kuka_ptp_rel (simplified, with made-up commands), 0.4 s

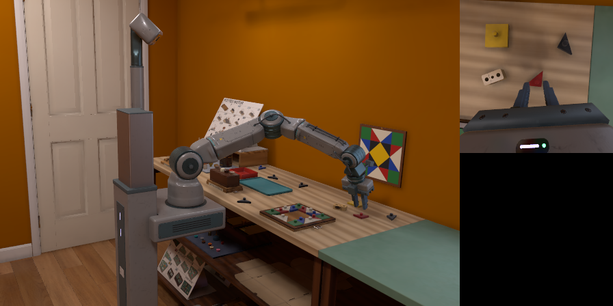R joints 10 65 -61 73 80 71 91, 625 -390 56, 38 7 -92, 18 -98 -1, 28. Torso joints 472. Base. Camera -696 -1499 604, 53 82 -21, 85 -53 2

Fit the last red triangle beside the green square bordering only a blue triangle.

PTP_REL {A1 0.14, A2 0.24, A3 0.21, A4 -0.22, A5 0.08, A6 -0.17, A7 0.03}
